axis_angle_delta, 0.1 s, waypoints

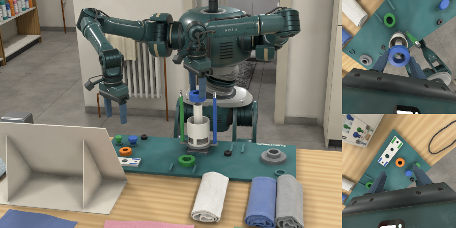R 512 -266 166, 0 1 -100, -59 -81 -1, 73. L 425 3 239, 0 0 -100, -78 -63 0, 57. Base. Camera 2061 303 886, -89 -22 -40, -22 98 -4

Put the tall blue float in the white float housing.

right position: 0.0 0.0 0.0
left position: 0.2 0.0 -1.0; rotation: -0.43 0.86 0.26 0.4; gripper: 4.7
base: 0.0 0.0 0.0
